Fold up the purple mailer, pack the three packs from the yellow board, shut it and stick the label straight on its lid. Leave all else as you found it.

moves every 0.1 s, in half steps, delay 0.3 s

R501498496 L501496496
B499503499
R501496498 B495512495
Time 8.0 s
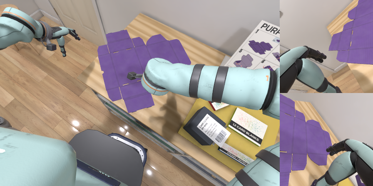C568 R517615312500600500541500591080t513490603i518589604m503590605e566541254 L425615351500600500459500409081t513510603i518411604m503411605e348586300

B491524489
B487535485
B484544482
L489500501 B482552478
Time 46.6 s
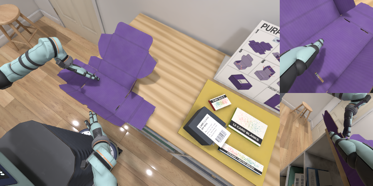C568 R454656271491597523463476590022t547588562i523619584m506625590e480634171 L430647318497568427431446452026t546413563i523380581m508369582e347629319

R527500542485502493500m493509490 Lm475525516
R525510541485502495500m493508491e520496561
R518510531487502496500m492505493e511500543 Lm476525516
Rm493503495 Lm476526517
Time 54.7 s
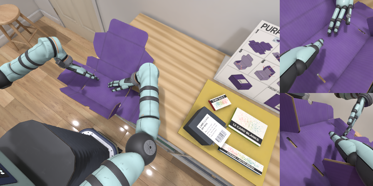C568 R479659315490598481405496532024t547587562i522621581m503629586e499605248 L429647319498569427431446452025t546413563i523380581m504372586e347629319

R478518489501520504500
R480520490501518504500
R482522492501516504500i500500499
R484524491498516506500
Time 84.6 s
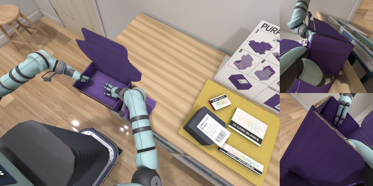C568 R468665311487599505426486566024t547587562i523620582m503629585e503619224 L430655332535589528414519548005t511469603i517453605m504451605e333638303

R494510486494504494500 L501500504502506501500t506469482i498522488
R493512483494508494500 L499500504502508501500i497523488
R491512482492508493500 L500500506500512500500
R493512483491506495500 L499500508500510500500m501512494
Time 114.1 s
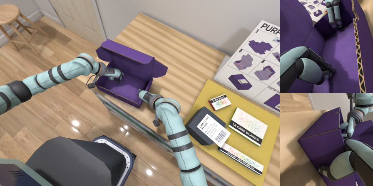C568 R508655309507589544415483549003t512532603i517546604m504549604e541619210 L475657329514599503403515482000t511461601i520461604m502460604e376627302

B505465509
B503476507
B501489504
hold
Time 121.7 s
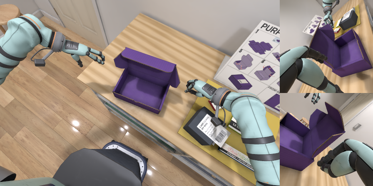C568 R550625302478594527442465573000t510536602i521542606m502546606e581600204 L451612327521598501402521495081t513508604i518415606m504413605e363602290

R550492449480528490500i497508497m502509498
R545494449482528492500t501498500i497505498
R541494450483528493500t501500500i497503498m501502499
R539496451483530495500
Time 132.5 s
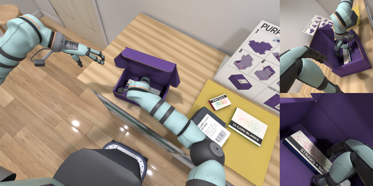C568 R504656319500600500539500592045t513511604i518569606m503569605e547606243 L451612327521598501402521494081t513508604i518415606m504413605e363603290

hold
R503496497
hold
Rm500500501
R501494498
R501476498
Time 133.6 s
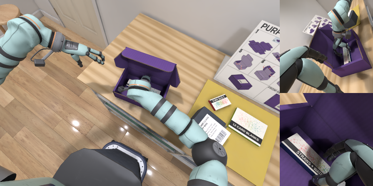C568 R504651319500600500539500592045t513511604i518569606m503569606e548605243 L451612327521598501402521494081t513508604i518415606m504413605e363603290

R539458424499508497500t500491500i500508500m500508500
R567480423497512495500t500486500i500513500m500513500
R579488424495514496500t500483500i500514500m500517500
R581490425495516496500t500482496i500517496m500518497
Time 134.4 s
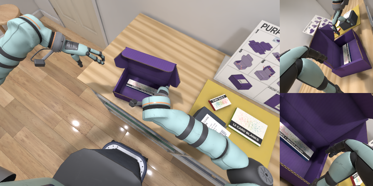C568 R521632294502600499548500588080t513492604i518586605m503586605e569598229 L451612327521598501402521495081t513508604i518415606m504413605e363603290

R597490499494528494500t499492495i500509494m500509494
R601490518494530494500i500509494m500508495
R600490528494530494500i500507495
R600492530494528492500t501498498i500504496
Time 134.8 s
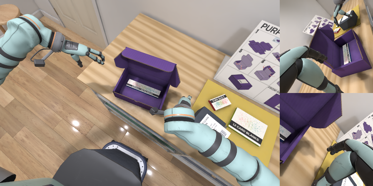C568 R541631284506600495561500579080t513485601i517591603m503593603e579593217 L451612327521598501402521494081t513508604i518415606m504413605e363603290

R602494530492528491500t501499500
R600498530494528494500t501500500
R598504529495526494500
R597506531495524494500
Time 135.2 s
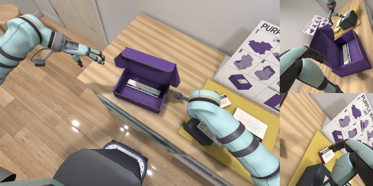C568 R563629289508599489577501563080t512478597i517599600m503601598e581588215 L451612327521598501402521494081t513508604i518415606m504413605e363603290

R595506530494524494500
R588506526494524494500
R554504515497514495500
hold
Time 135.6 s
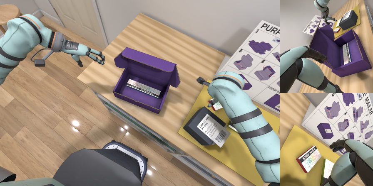C568 R585630296508598481589501546080t513478597i517600597m503601598e579587220 L451612327521598501402521494081t513508604i518415606m504413605e363602290

hold
hold
hold
R501498498
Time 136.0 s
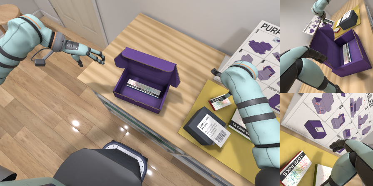C568 R598631300508597477593500536080t513478597i517600597m503601598e576587226 L451612327521598501402521494081t513508604i518415606m504413605e363602290

R500514500t500503502i500499501m500499501
R500544500t500504502i500498501m500498501
R500562500t500501501i500499501
R498564499t500503502i500496503m500496503
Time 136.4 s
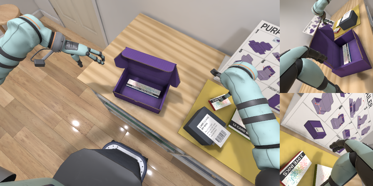C568 R598631300509597477593500536080t513478597i517600597m503601598e576587226 L451612327521598501402521494081t513508604i518415606m504413605e363602290

R499560497t500504501i500497501m500498500
R499554497t500499500i500499501m500498501
R499542497t500502501i500496502m500496502
R499524497i500497502
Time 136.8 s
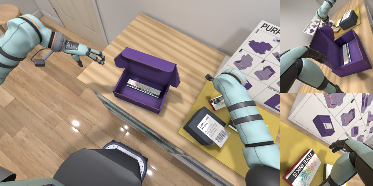C568 R598644301509597477593500536080t513481599i517599598m503599600e574592227 L451612327521598501402521494081t513508604i518415606m504413605e363602290

R499510497
R499502497m500499500
Rt500507502i500495502m500498500
Rt501500500i501501500m500501500
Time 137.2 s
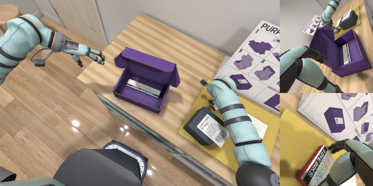C568 R598654301509597477593500536080t513483600i517595601m503595602e571596228 L451612327521598501402521494081t513508604i518415606m504413605e363602290

Rt500504501i500498501m500499501
Rt500510503i500494502m500496502
Rt500518504i500488504m500492502
Rt500517503i500489503
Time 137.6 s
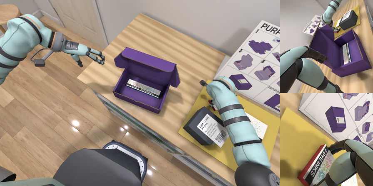C568 R598654301509597477593500536080t513487601i517591602m503593602e571597228 L451612327521598501402521494081t513508604i518415606m504413605e363602290

R501498496t501516503i500489503m500494501
Ri500488503
hold
Rt500518503i499487504m500493502
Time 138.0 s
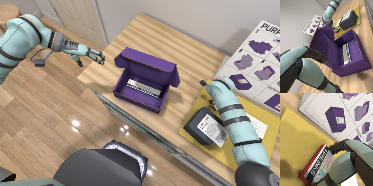C568 R598654301509597478593500536080t513492603i518589603m503589604e571597228 L451612327521598501402521494081t513508604i518415606m504413605e363602290

hold
hold
hold
hold
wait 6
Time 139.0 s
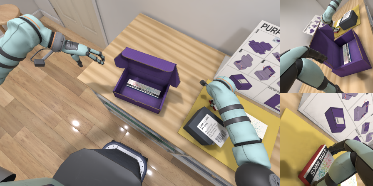C568 R598654301509597478593499536080t512491603i517589604m503588605e571597228 L451612327521598501402521494081t513508604i518415606m504413605e363602290

R499492496
R499482496
R501468498
R501452498
R499434497e512468502
R497422497500498500500
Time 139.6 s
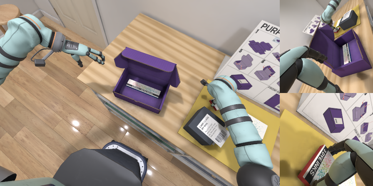C568 R598652301509597477593500536080t513491603i517589604m503588605e572596227 L451612327521598501402521495081t513508604i518415606m504413605e363603290

R489418494500486500500
R480422496499472502500
R473440492499466502500
R466458487500464500500
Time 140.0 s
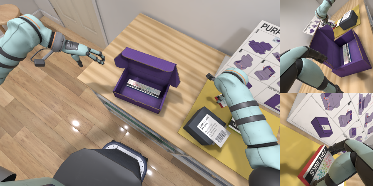C568 R597637301510597478592499538080t513491603i517589604m503588605e575590226 L451612327521598501402521494081t513508604i518415606m504413605e363602290

R461480485500462500500
R457494484498462499500
R455500484499464502500
R455502482499464502500t502519503m500494501
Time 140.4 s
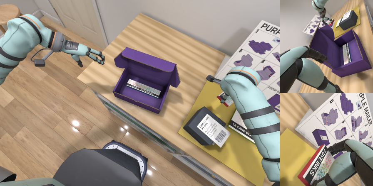C568 R591626299515597481579499561080t513491603i517589604m503588605e580585220 L451612327521598501402521495081t513508604i518415606m504413605e363602290

R457500482500462500500
R457502484499462502500
R457500482499464502500
R455500482500462500500
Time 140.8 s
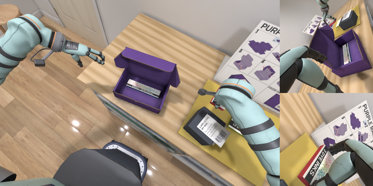C568 R581626296520597486558500581080t513491603i517589604m503588606e583586213 L451612327521598501402521495081t513508604i518415606m504413605e363602290

R457500482500462500500t499519503
R457500484499464502500
R457500484499464502500
R457502482499462502500
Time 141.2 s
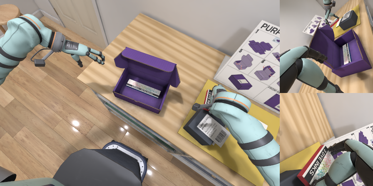C568 R571627293524597492532500595080t514491603i517589604m503588606e585586206 L451612327521598501402521495081t513508604i518415606m504413605e363602290

R457500482500462500500
R457500482500464500500
R457500482499464502500
R457500482499462502500
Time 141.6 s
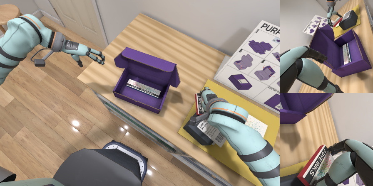C568 R562628289525597499504500600080t513491603i517589604m503588606e586587202 L451612327521598501402521495081t513508604i518415606m504413605e363602290

R457500482500462500500
R457500482500464500500
R457500482499464502500
R457500484499462502500
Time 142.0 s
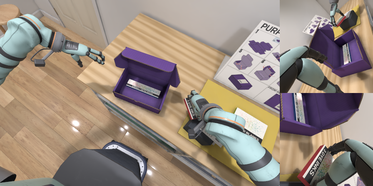C568 R552628286524597506475500597080t513491603i517589604m503588606e587587198 L451612327521598501402521495081t513508604i518415606m504413605e363603290

R457500484500462500500
R457500484500462500500
R452502491499462502500
R445504501499464502500
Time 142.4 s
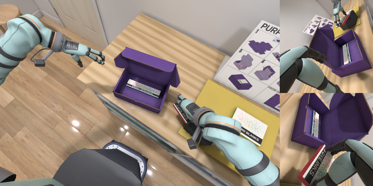C568 R543629283521597513448500586080t513491603i517589604m503588606e587587197 L451612327521598501402521494081t513508604i518415606m504413605e363603290

R438506518500464500500
R429508532500462500500
R421508544500464500500
R418508554500468500500
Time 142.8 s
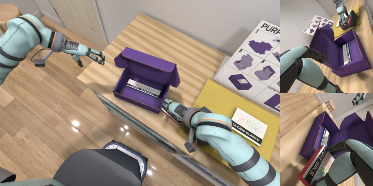C568 R531630283516597518426500567080t513491603i517589604m503588606e586588201 L451612327521598501402521494081t513508604i518415606m504413605e363602290

R421508557502474501500
R426506556502482501500
R431504558502490501500
R439508554502496501500
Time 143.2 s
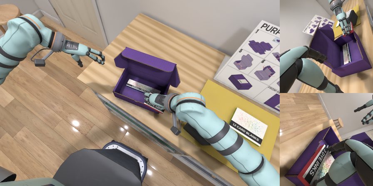C568 R514633294511597521411501545080t513491603i517589604m503588606e578593218 L451612327521598501402521494081t513508604i518415606m504413605e363602290

R463528530
R490548505
R501560492
R499562489
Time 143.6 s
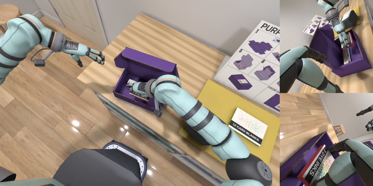C568 R499636306510597522408500538080t513491603i517589604m503588606e566596234 L451612327521598501402521494081t513508604i518415606m504413605e363602290

R501554492500500500500
R501540496
R505524506
R508512515
